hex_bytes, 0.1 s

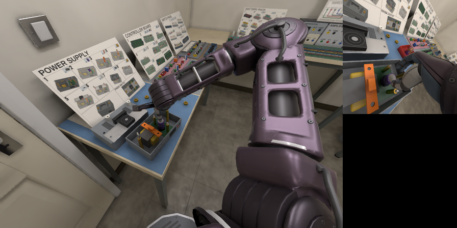R -50 386 370, 0 100 0, -16 0 99, 31, tips 12 17 104, 20 60 105, 5 61 105, -9 35 48, -19 35 43. Base. Head -31 46. Camera 483, 0 72 70, 100 0 0

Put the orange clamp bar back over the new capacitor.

8247DC7F38047FF6379B78008008007FF80F8008008008008017FC82880B7EC814800800800800800
